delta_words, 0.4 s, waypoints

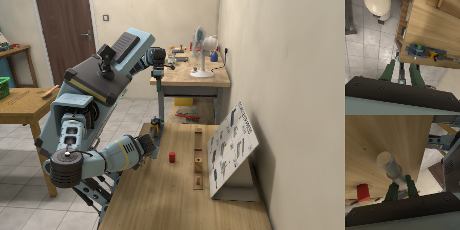R -134 678 1002, -10 68 72, -96 -26 10, 22. L -88 522 1464, -2 98 -19, -9 -19 -98, 39. Base. Camera 732, 0 43 90, 100 1 0

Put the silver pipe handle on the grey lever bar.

R right 7 up 1 away 30 tipaway 0 close 9 L right 0
